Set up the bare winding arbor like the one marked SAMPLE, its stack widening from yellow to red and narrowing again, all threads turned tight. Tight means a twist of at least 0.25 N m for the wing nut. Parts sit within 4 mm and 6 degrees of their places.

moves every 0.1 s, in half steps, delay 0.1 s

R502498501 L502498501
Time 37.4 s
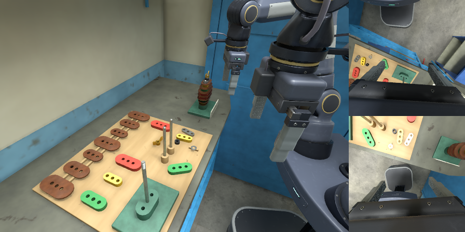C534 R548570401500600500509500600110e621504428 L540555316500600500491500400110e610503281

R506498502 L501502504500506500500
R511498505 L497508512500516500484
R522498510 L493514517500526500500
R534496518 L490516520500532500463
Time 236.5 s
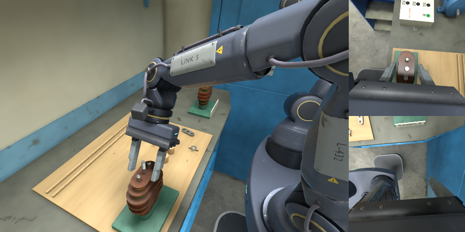C534 R597564430500600500544500590110e666515394 L480589321478587455411500545055e541504295

L522478546500480500500e498500537
L531488571498472499494
L539502588500466500500
L541514589500464500490
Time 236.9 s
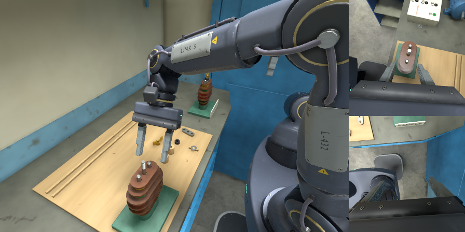C534 R597564430500600500544500590110e666515394 L485585333485587452404500530055e540504303

L542524591500464500500
L541528591500464500495
L539530588500464500500
L540534586500466500497
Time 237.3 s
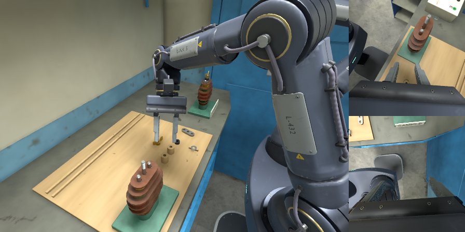C534 R597564430500600500544500590110e666515394 L494590353498586450400500503040e536509320

L540536586502466501500
L538538586502464499500
L538540586502464499500
L538542586500464500500
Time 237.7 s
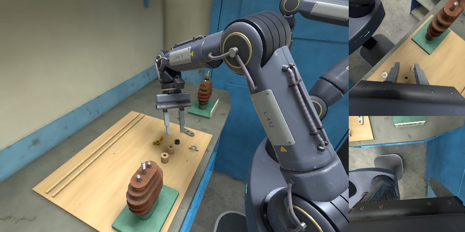C534 R597564430500600500544500590110e666515394 L502599372512587451403500476037e533518336

L537542581500466500500
L538546584502464501500
L537546581502464501500
L536546579502466499500
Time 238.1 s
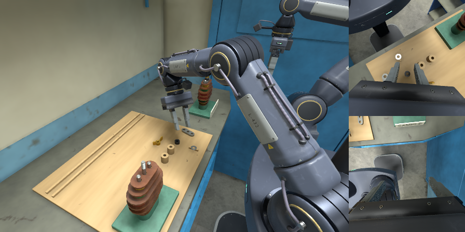C534 R597564430500600500544500590110e666515394 L510608391524587456412499452037e532530350

L533546574502466499500
L531544567502464501500
L522534548502468501500
L513522529502474501500
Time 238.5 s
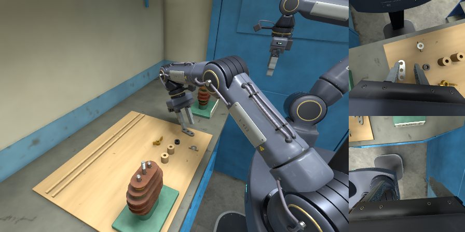C534 R597564430500600500544500590110e666515394 L516618406534586463427500431037e531543360

L507510512502484501500
hold
hold
hold
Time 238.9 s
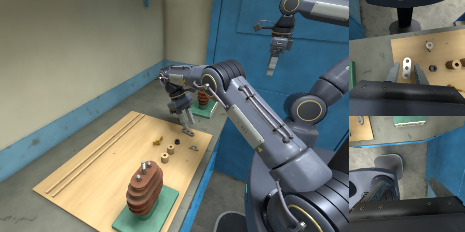C534 R597564430500600500544500590110e666515394 L518620409538587467434500424037e530547362

hold
hold
L499498496
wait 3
L501508496
L501520496500502500500
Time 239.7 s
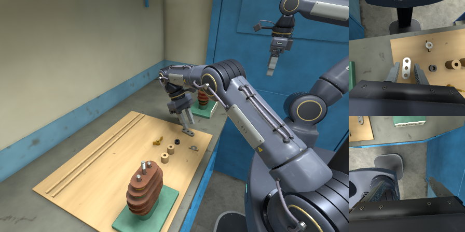C534 R597564430500600500544500590110e666515394 L517620409537587467434500425037e530546362

L501528496
L501530498
L501526496
L501520496500500500477
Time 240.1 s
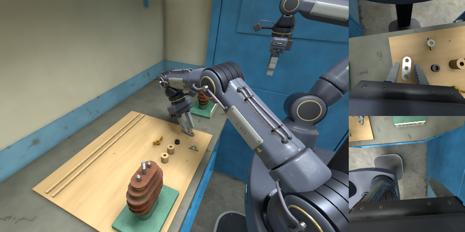C534 R597564430500600500544500590110e666515394 L517625409537587467434500425037e530549363

L501510498
hold
L501500498
hold
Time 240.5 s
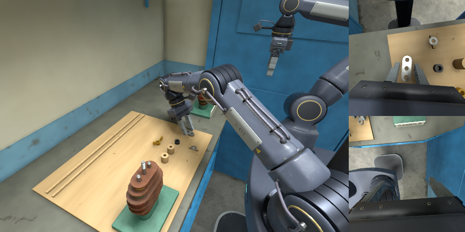C534 R597564430500600500544500590110e666515394 L517628409537587467434500425037e529550363

hold
hold
hold
hold
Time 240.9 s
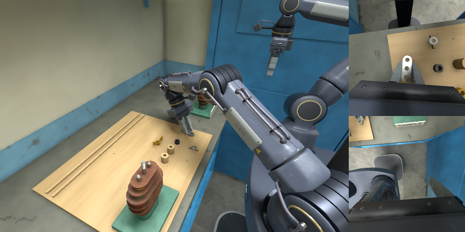C534 R597564430500600500544500590110e666515394 L517629409537587467434500425023e529550363

L500486494500504500500
L499470489500508500500
L491452473500518500500
L480438453500528500500
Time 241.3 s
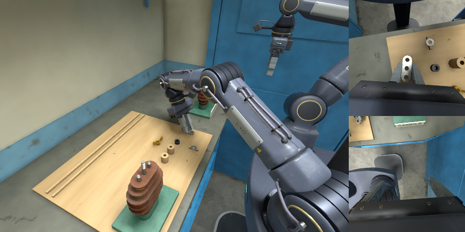C534 R597564430500600500544500590110e666515394 L517625407536587465431500428023e530548362

L475426437500532500500
L472424430500532500500
L471428427500532500500e513438456
L470430425498532499500e513442454
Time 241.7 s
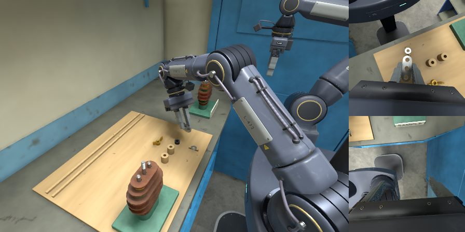C534 R597564430500600500544500590110e666515394 L511610394527587459416500446023e531535355

L470430425498532499500
L466432424500532500500
L467434420500532500500
L467436418500532500500
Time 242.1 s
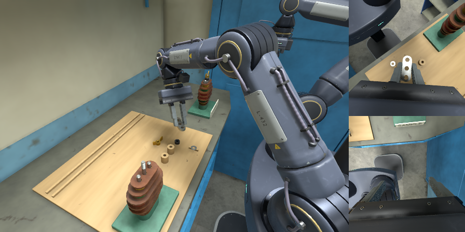C534 R597564430500600500544500590110e666515394 L504596378516587453405500467023e533523343

L467440420499532502500
L464442417498532501500
L464448415498532499500
L465450413500532500500
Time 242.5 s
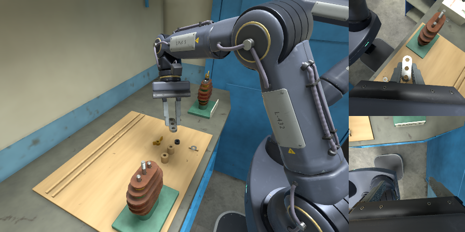C534 R597564430500600500544500590110e666515394 L497583361505587450400500491023e536513329

L463454410500532500500
L464462408500532500500
L462472408499532502500
L462482408499532502500
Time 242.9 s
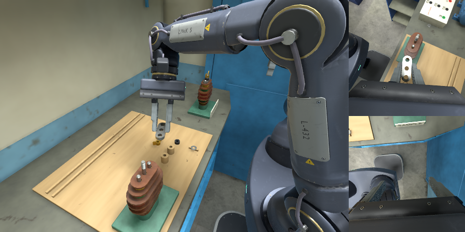C534 R597564430500600500544500590110e666515394 L489575342493587451401500515023e539506312

L462496408500532500500
L465510417500530500500
L476516439499528502500
L485514465499524502500
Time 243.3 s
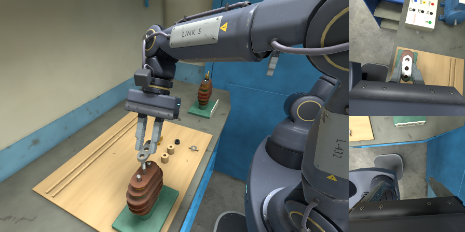C534 R597564430500600500544500590110e666515394 L481575324482587454407500537023e543503296

L494506484
L499500496500504500500
hold
hold
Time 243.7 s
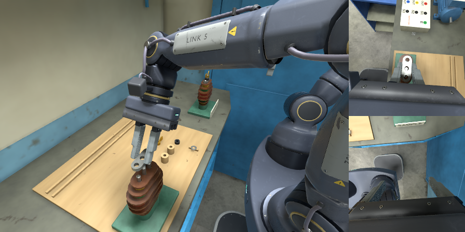C534 R597564430500600500544500590110e666515394 L480577321477587456411500545023e544503292

hold
hold
L502500501
hold
L502500501
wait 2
L502500501
hold
L502502501
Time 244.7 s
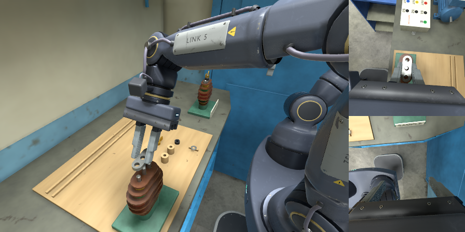C534 R597564430500600500544500590110e666515394 L480577321477587456411500545023e544503292

L502504499
L502508499
L502510499
L501508498
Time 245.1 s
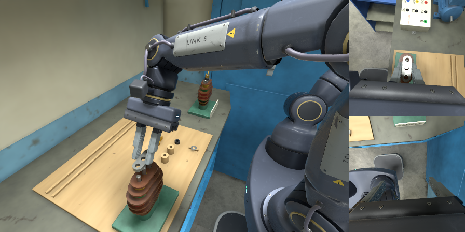C534 R597564430500600500544500590110e666515394 L480578321477587455411500545023e544503292

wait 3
L501506498
hold
hold
L501504498
L501502498
hold
L500500500
L499502502
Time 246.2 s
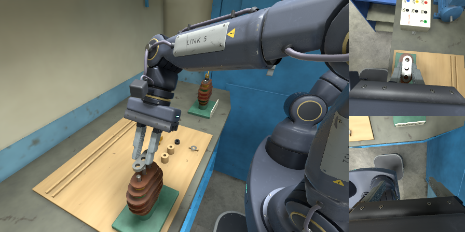C534 R597564430500600500544500590110e666515394 L480578321477587455411500545023e544503293

L501502502
hold
L504504501
L504502499
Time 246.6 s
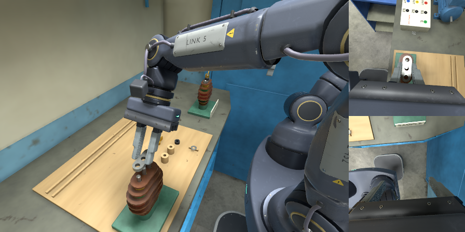C534 R597564430500600500544500590110e666515394 L480578322477586455411500545023e544503293

L504500499501500498500
hold
L501500498
L499500498
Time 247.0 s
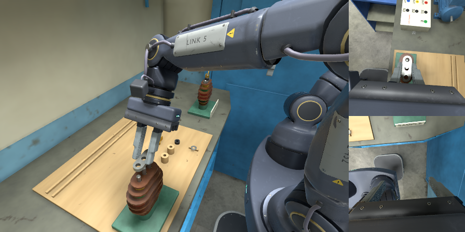C534 R597564430500600500544500590110e666515394 L481578322478586455411500545023e544503293

L498500499
L498502501
L499502502
L502502501
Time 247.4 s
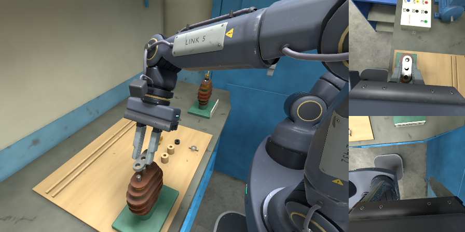C534 R598564430500600500544500590110e666515394 L481578322478586455410501545023e544503293

L504502501
L504502499
L505502497
L503500497
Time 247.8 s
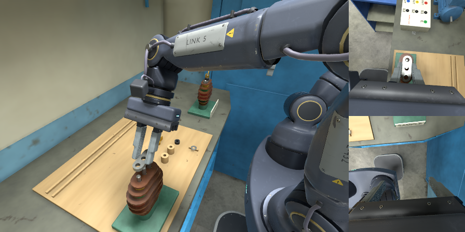C534 R597564430500600500544500590110e666515394 L481578322477586455411500545023e544503293

L502500499
hold
L500500500
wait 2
L501500498
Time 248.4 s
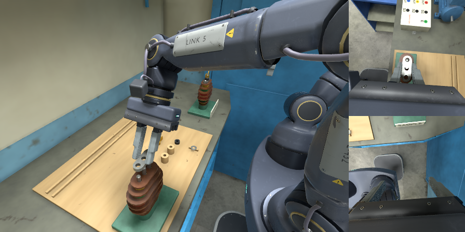C534 R597564430500600500544500590110e666515394 L481578322478587455411500545023e544503293

L499498496
L497498497
L496500501
L499502504
L503504503
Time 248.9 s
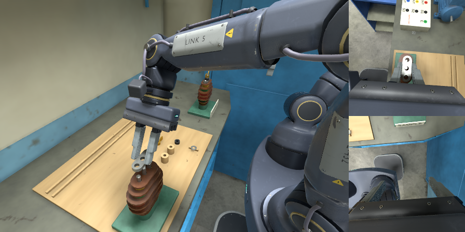C534 R597564430500600500544500590110e666515394 L480578322478587455411500545023e543503293

L506506502
L510504501
L511504499
L507502496
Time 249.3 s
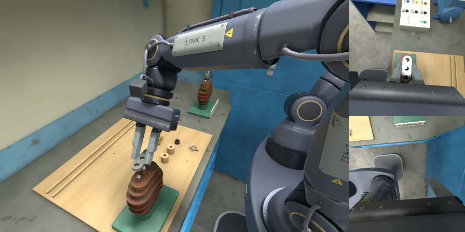C534 R597564430500600500544500590110e666515394 L480578322477586455411500545023e544503293

L504500493
L500498494
L497498497
L495500503
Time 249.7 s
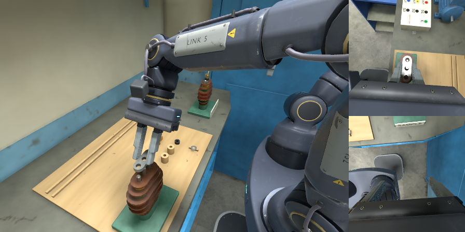C534 R597564430500600500544500590110e666515394 L481578321478587455411500545023e544503292

L497502503
L501504504
L505504504
L508504502
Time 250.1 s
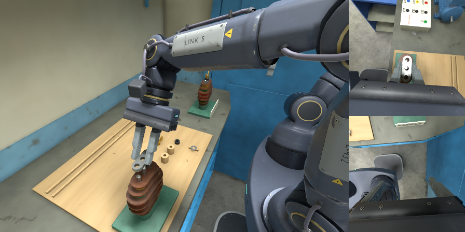C534 R597564430500600500544500590110e666515394 L480578322478586455410500545023e543503293

L509504498
L509502496
L507500498
L504500501
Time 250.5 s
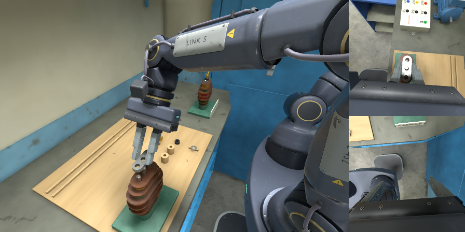C534 R597564430500600500544500590110e666515394 L480578321477586455411500545023e544503292

L501500502
hold
hold
L501494502502500501500
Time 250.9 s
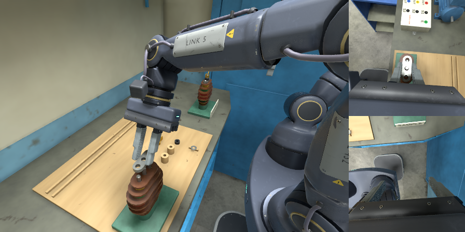C534 R597564430500600500544500590110e666515394 L481578321478586455410500545023e544503293

L501488502
hold
hold
L501498498
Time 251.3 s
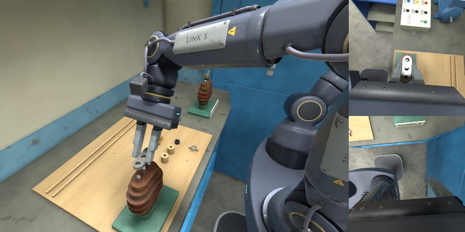C534 R597564430500600500544500590110e666515394 L481577322478587455411500545023e544503292

hold
hold
L501502498
L499506496
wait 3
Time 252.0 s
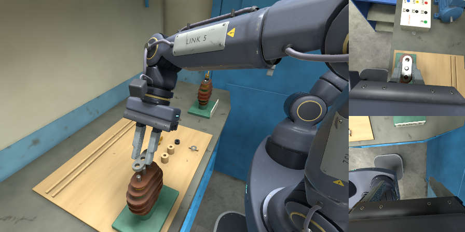C534 R597564430500600500544500590110e666515394 L480577321478587455411500545023e544503292

L502500501
L502502501
L502506501
L501508498
hold
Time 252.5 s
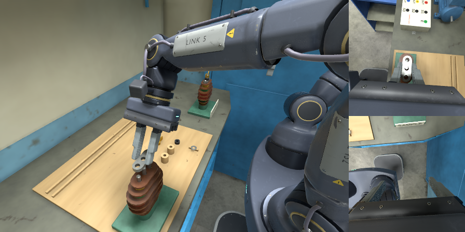C534 R597564430500600500544500590110e666515394 L480578321477587455410500545023e544503293

hold
hold
hold
L502512499
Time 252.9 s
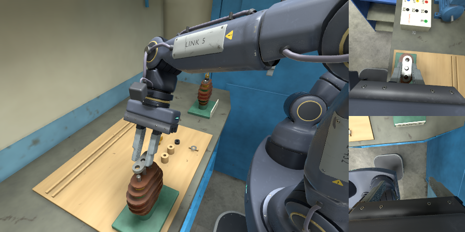C534 R597564430500600500544500590110e666515394 L480579321478587455410500545023e544503293

L502524499
L502530499
L502528501
L502520501
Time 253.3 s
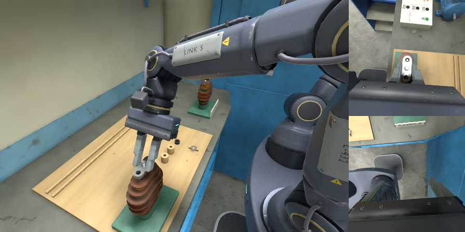C534 R597564430500600500544500590110e666515394 L480584321478587455410500545023e543503294

L502512501
L502510501
L502510501500500500514
L502508501
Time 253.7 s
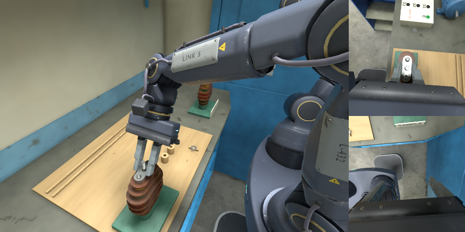C534 R597564430500600500544500590110e666515394 L480587321478587455410500545023e542504295

L502506501
hold
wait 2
L501498498
hold
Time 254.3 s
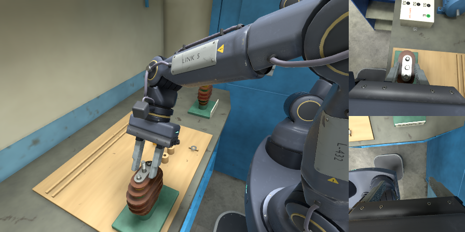C534 R597564430500600500544500590110e666515394 L480588321478587455410500545037e541504295

hold
L505486506
L508474515
L518470538
L527474560
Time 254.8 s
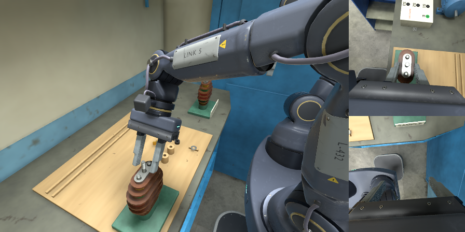C534 R597564430500600500544500590110e666515394 L482585324478587455410500545037e542504295

L530496575
L530522584
L528540583
L527550579500500500497
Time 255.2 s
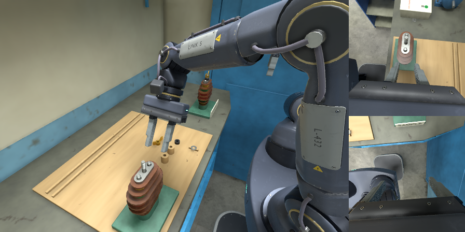C534 R597564430500600500544500590110e666515394 L488586341478586455411500545037e540505304

L526556576
L525556574
L525560574
L523558571
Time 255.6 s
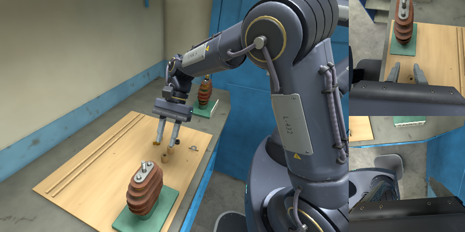C534 R597564430500600500544500590110e666515394 L493598357478586455410500544034e536509320

L525558574
L523556573
L524556576
L525550574
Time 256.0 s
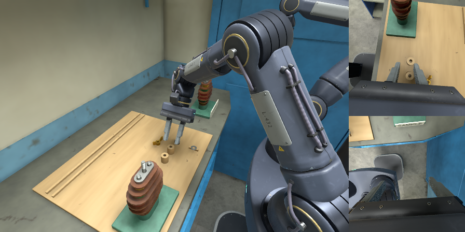C534 R597564430500600500544500590110e666515394 L498611374478586455410500544034e534518336

L525544572
L524536567
L519522551
L511510532
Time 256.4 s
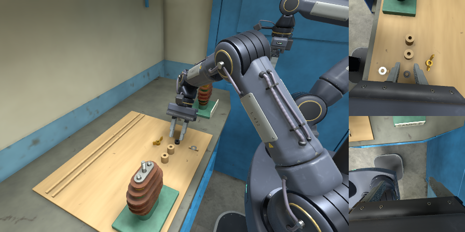C534 R597564430500600500544500590110e666515394 L503620389478586455410500544034e534528350

L506502514
hold
hold
hold
hold
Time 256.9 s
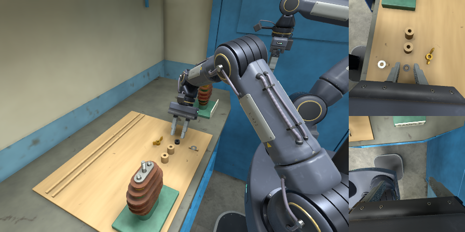C534 R597564430500600500544500590110e666515394 L503620392478586455410500545034e535531353

hold
L499498496
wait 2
L501498498
hold
L501504498
L501512498
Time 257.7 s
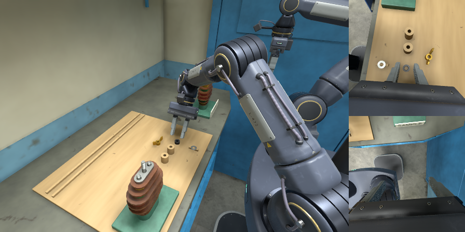C534 R597564430500600500544500590110e666515394 L503620392478586455410500545034e535531353

L501522496
L501528496
L499528496
L499522498
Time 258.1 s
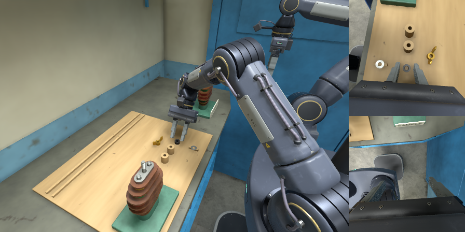C534 R597564430500600500544500590110e666515394 L503625392478586455410500545034e534533354

L501516498500500500477
hold
L501502496
hold
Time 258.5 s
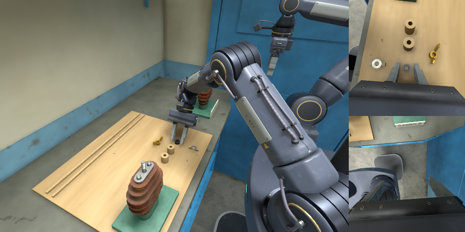C534 R597564430500600500544500590110e666515394 L503629392478586455411500545034e534534356

hold
L501498498
hold
hold
hold
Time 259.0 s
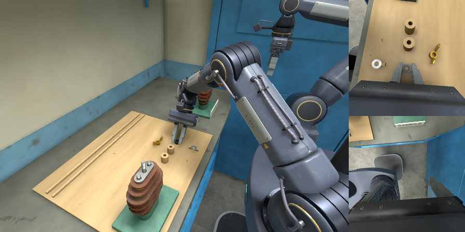C534 R597564430500600500544500590110e666515394 L503629392478586455410500545021e534534356

L499486496
L498470491
L495450476
L489436457
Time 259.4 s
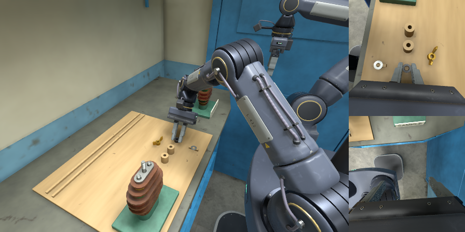C534 R597564430500600500544500590110e666515394 L503625391478586455411500545021e534533354

L482426445
L480424440
L480424438
L481426434500500500500
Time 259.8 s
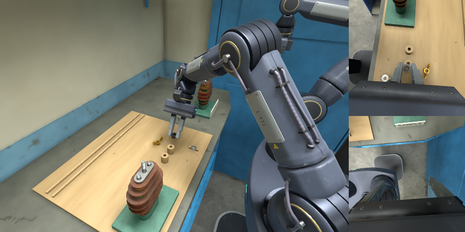C534 R597564430500600500544500590110e666515394 L499609380477587455411500545021e534522343

L480428432
L478428431
L477430429
L477434427
